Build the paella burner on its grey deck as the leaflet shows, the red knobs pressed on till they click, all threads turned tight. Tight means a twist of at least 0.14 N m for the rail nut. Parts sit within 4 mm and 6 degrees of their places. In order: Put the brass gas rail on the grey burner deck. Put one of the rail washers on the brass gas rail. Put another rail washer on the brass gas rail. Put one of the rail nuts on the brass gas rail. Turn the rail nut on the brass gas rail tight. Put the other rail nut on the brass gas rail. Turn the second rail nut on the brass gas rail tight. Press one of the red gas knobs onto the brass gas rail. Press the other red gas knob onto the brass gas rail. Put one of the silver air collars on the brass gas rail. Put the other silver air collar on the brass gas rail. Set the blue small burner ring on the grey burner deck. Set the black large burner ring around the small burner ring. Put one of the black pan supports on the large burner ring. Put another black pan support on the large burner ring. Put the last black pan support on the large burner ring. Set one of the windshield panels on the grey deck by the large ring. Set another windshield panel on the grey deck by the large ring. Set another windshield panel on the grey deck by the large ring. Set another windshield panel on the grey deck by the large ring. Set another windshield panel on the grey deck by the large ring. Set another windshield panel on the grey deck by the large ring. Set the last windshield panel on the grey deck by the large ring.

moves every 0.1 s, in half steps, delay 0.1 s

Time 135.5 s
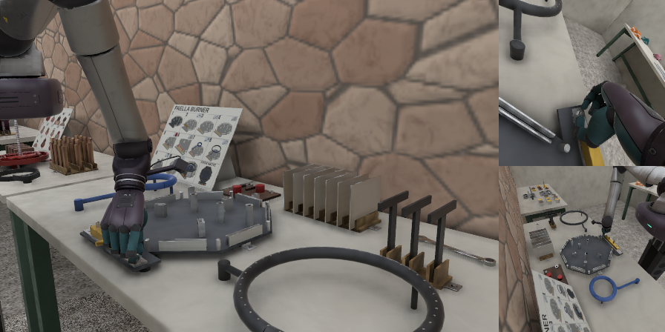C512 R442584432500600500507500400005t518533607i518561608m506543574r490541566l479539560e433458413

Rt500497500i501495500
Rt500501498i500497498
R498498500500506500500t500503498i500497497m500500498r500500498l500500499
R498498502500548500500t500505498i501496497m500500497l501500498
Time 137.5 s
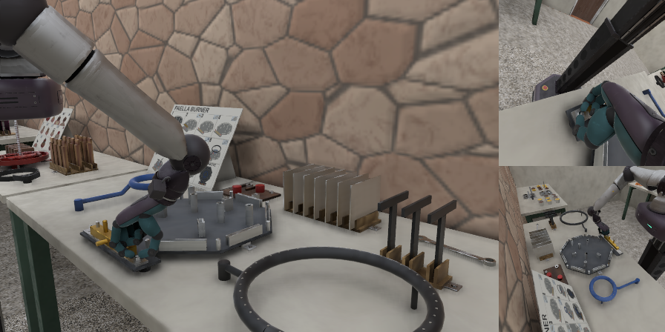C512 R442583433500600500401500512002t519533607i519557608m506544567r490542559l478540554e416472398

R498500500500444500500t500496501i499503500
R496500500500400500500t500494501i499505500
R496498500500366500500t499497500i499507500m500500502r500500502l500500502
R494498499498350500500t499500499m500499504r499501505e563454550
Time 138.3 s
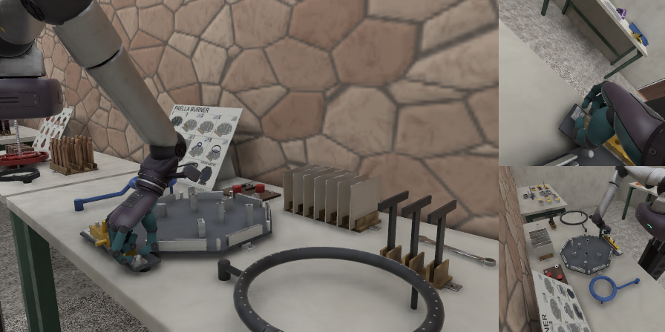C512 R442584432500600500449500414010t518529606i518565608m506543573r490540565l478540558e429464408

R498496502500388500500r500500501
Rl501499501
R496496504
R498496502500490500500
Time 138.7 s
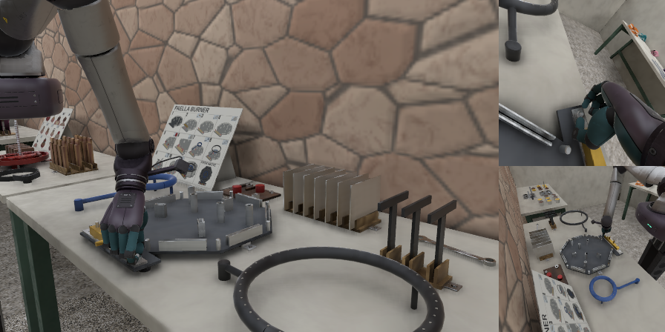C512 R442584432500600500505500400010t517529606i518564608m506544574r490540566l478540559e433458413

hold
hold
Rt500505500i500495500
hold
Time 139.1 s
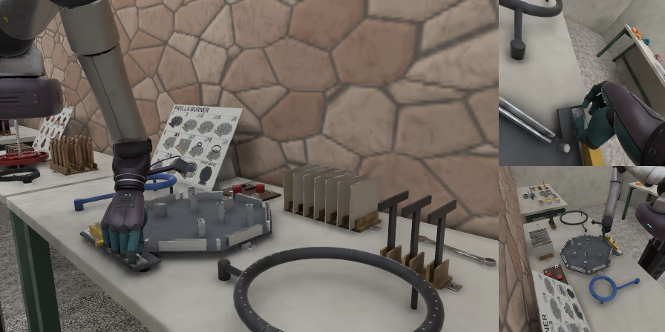C512 R442584432500600500507500400009t518530606i518564608m506544574r490540566l479539559e433458413

Ri501495500
Ri501495500
Rt500497500i501495500
Rt500498500i500499500
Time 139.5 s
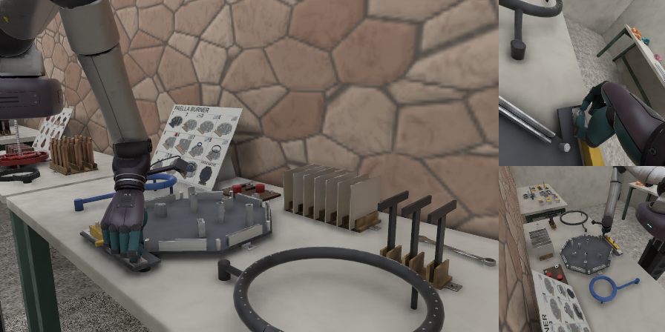C512 R442584432500600500507500400003t518533607i519558609m506544574r490540566l479539559e433458413

Rt500505497i501494496m500500499r500500499
Rt501513493i502488492m500500497r500500497l500500497
Rt501518490i503483488
Rt500513493i502487491m500500497r500500497l501500497
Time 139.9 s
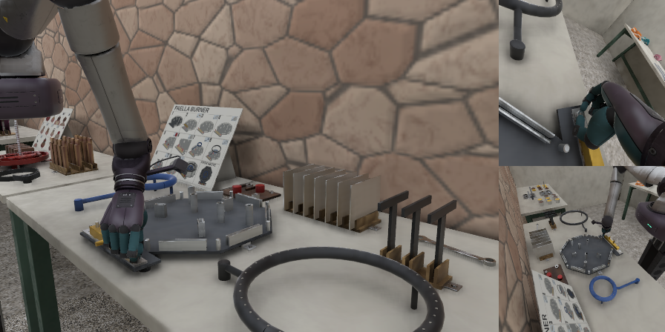C512 R442584432499600500507500400003t519533606i519557608m506544572r490540564l479539557e433458413

R500498500500508500500t500508496i501491494m500500497r500500497l501501498
R500498500500550500500t499507497i500492495m500500497l501501498e493516491
R500498500500596498500m500500497r500500497l500500498
R498498502500634500500t500509496i502490494m500500497l500500498e472544467
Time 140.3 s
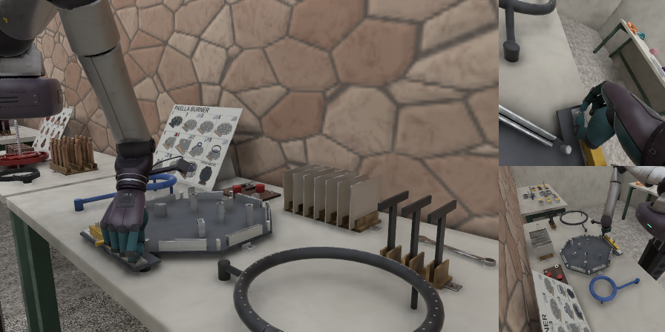C512 R442583432500600500495500400002t519533606i518557608m506544568r490540561l479540554e433458413

R496498504500654500500t500511494i502489493m500500497r500501497l500500498
R496498504500660502500t501512493i503487492m500500497l500501498
R498498504502664502500t501514492i503486491r500501498e445550449
R498498504502664500500t502516490i504484489m500501498r500501498l500501499
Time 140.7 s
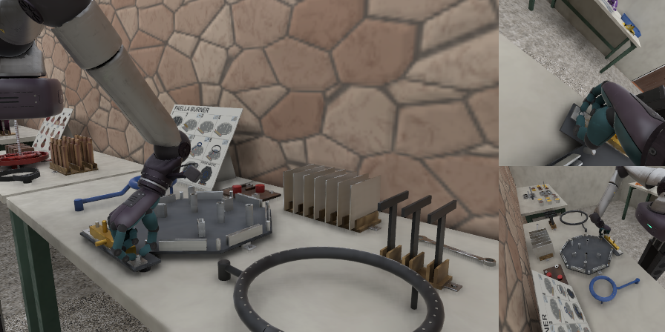C512 R442583432500600500425500434002t518533607i518557608m506544564r490541558l478541552e428465408

R500498504502656500500t502517490e424550444
R500498502500614500500r500501499
R500498504500568500500r500502500
R500498502500530500500
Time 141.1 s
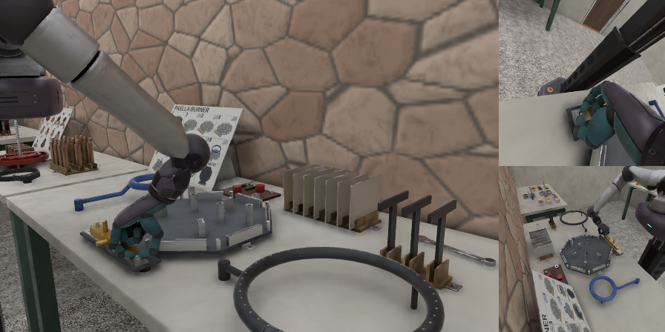C512 R442583433500600500400500504002t518534607i518557608m506545563r490542556l478542551e418472400

hold
Rt501515491i503485490
Rt501516490i503484489
Rt501513493i503487492
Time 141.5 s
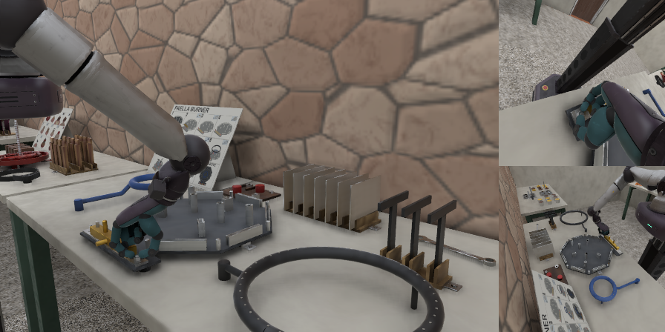C512 R442583433500600500401500512002t518534607i519557608m506545563r490543556l478542551e416473398

R498498500500496500500t500505498i500495498
R498498500500484500500t500499500i500501500
R498500500500444500500t500496501i500503500
R496500500500400500500t500494501i499506500
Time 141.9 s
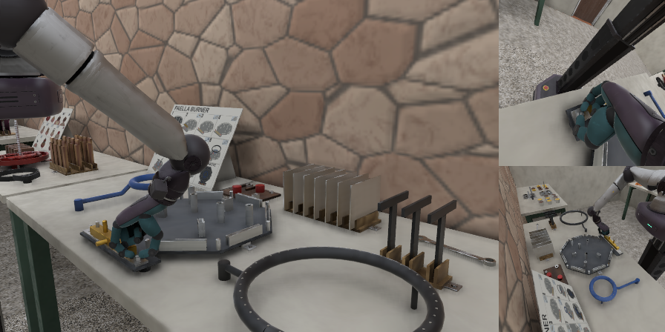C512 R442584433500600500400500508003t518533607i519557608m506545563r490543556l478542551e416473398

R496498500500366500500t500497500i499507500m500499505r500498503l500500503e563464546
R496496500498350500500i499504500m500499506l500499503
R496496500498344500500t499501499m500500506r500498508l501498506
R500494498498342500500m500500506r500500505e549452547
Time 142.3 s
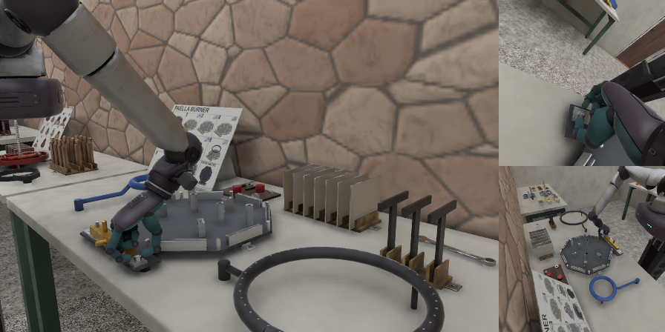C512 R442584432500600501418500443010t518529607i517564608m506544568r490541559l478541554e425468404

R500494498498342500500m500500505r500500502l500500503
R498496500500348500500r500500502l500500502
R496494502500388500500m500500502e519466524
Rr500500502
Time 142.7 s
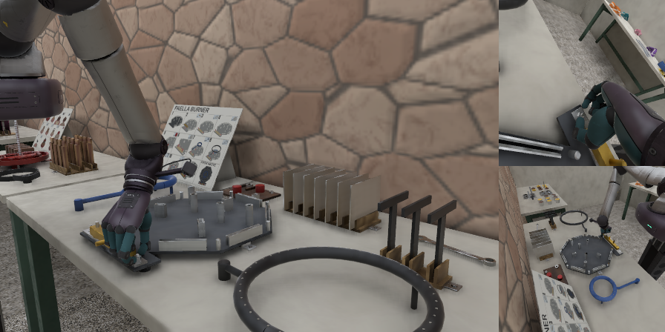C512 R442584432500600500488500401009t517530606i517564608m506544573r490541564l478540558e432460412

hold
Rr500500501l500500501
hold
hold
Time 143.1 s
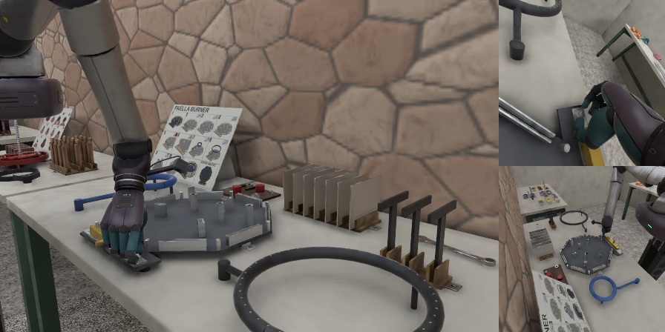C512 R442584432500600500507500400009t518530606i517564608m506544574r490541566l478539560e433458413

R498498500t500505500i501494500
hold
Ri501494499
Rt499500500i501494500
Rt500497500i500499500
